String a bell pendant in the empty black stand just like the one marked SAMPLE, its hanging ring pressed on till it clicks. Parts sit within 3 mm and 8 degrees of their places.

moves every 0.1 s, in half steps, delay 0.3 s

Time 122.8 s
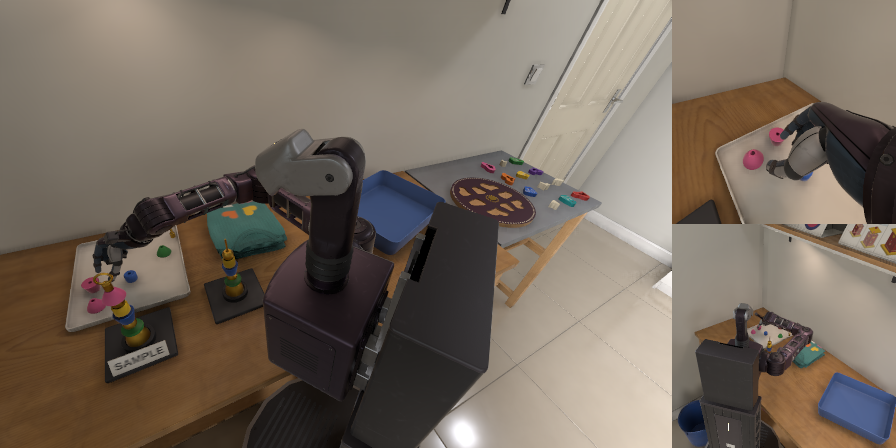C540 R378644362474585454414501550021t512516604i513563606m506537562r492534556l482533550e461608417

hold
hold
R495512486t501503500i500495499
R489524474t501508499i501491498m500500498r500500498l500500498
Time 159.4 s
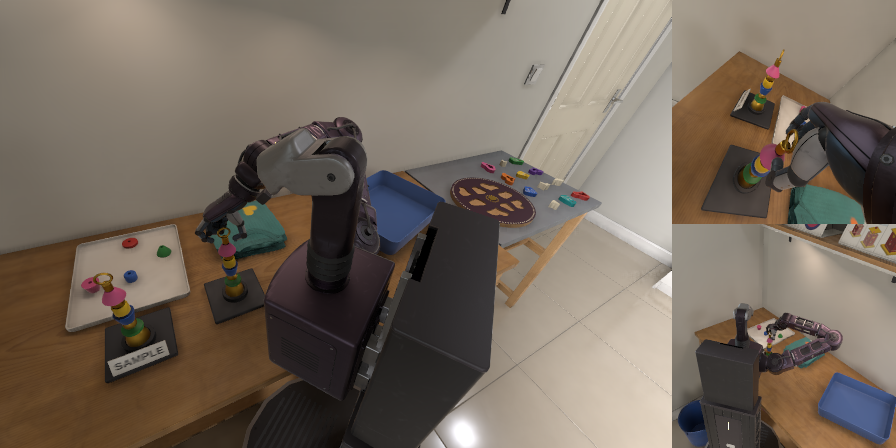C540 R448617367504598481403499474023t513515591i513564591m506537562r491533555l482533550e509581435

R502452499
R502446499
R502452499
R502464499
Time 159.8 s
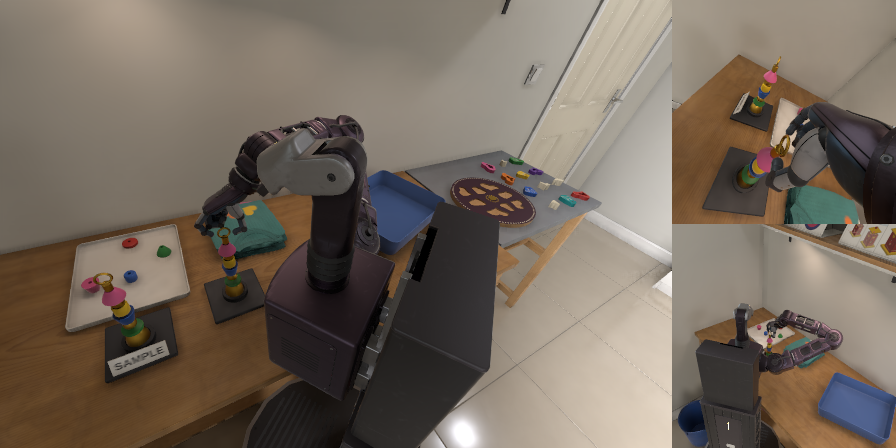C540 R449611368504598481403499474023t513515591i513564592m506537562r491533555l482533550e510579435

R500480497
hold
R499500498
hold
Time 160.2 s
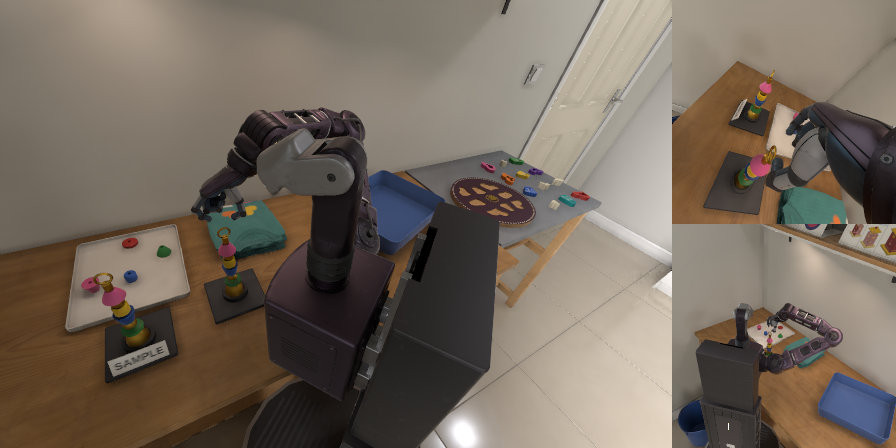C540 R449601368504598481403499474023t513515591i513564592m506537562r491533555l482533550e510576433

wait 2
Rt503502501i500502501m499500502
Rt519511503i500516505m499499513r500499504l501500501
Rt537528498i501535503m498524538r499507529l500500512
Rt540545486i504548492m498568537r495542546l494519534
Rt525554474i506538487m499586514r494580528l485554531
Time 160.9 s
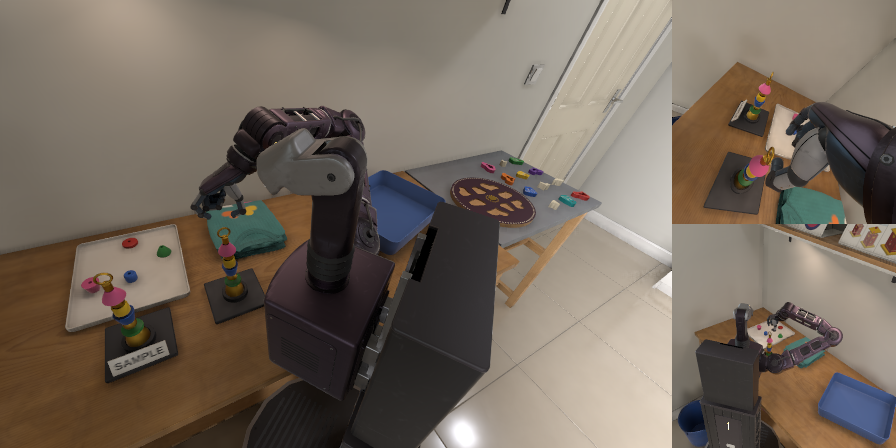C540 R449600368504598481403499474023t514515591i513564592m505537562r491533555l482533550e510575433

Rt501549471i507521488m500568490r495582499l482569508
Rt489532479i506507494m501531484l487549493
Rt490514491i504504497l496523486
Rt492504499i502503498m500506494r500505495l501508493
